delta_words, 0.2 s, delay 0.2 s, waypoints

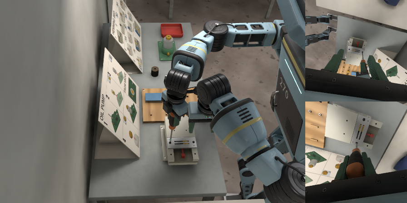R 107 974 773, 0 100 0, 54 0 -84, 29. L 184 846 637, 0 100 9, -100 0 -5, 60. Base. Camera 1193, 2 75 66, 100 -3 0

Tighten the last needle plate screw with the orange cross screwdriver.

R right 1 up 8 tipaway 0 close 29 L right 0 tipaway 0 B500500500
